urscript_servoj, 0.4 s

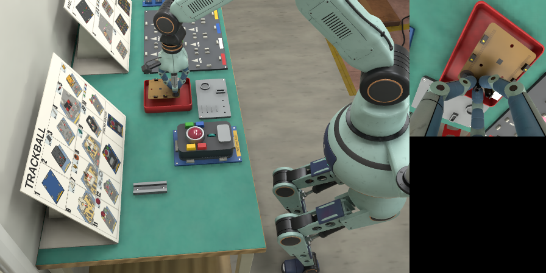R joints 14 32 88 3 50 66, 517 -131 60, 0 0 -100, 14 -99 0, 7, tips 0 -11 147, 10 5 147, -11 6 147. Torso joints 189. Base. Camera 385 809 972, 3 -63 -78, -100 -5 1
servoj([0.2406, 0.5594, 1.5298, 0.0573, 0.8696, 1.1543])
rq_move(243)
set_thumb([0.000, -0.011, 0.147])
set_index([0.010, 0.005, 0.147])
set_middle([-0.011, 0.006, 0.147])
set_torso([0.189])
set_base([0.000, 0.000, 0.0000])

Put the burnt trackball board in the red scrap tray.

servoj([0.2368, 0.5987, 1.5622, 0.0658, 0.7769, 1.1282])
rq_move(255)
set_thumb([0.000, -0.005, 0.144])
set_index([0.003, 0.001, 0.143])
set_middle([-0.003, 0.000, 0.143])
set_base([0.000, 0.000, 0.0001])
